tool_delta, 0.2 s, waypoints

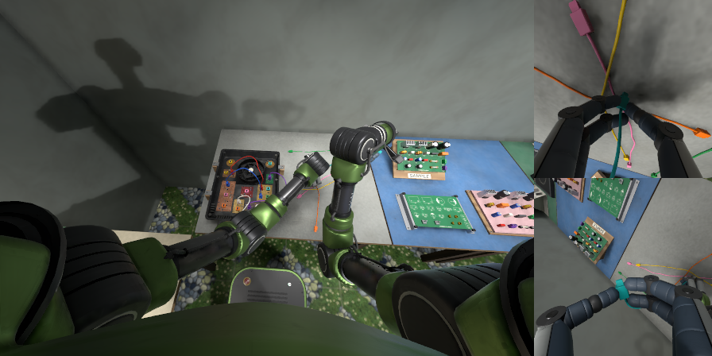R 351 466 388, 49 81 32, -69 58 -43, 8, tips 0 -13 129, 12 11 131, -12 13 131. L 227 775 457, 30 95 -3, -25 10 96, 0, tips 0 9 147, 12 -11 144, -12 1 138. Base. Camera 802, 0 85 52, 100 0 0

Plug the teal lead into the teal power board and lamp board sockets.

R500500500500500500492t500505498i500495498m500493496 L500500500500500500500t500479491i500524487m500504498 B500500500
